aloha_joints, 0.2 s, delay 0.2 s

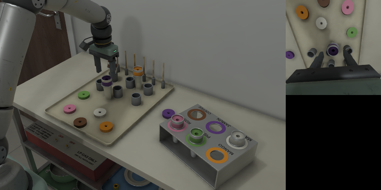R joints -8 32 2 91 -2 57 11, 588 97 131, 0 0 -100, 0 100 0, 62. Torso joints 507. Base. Camera -154 -628 735, 66 49 -57, 58 -81 -2
[-0.144, 0.561, 0.043, 1.586, -0.027, 0.994, 0.195, 0.57, 0.507, 0.000, 0.000, 0.000]

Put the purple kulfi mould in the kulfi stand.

[-0.143, 0.586, 0.042, 1.608, -0.027, 0.946, 0.193, 0.57, 0.507, 0.000, 0.000, 0.000]
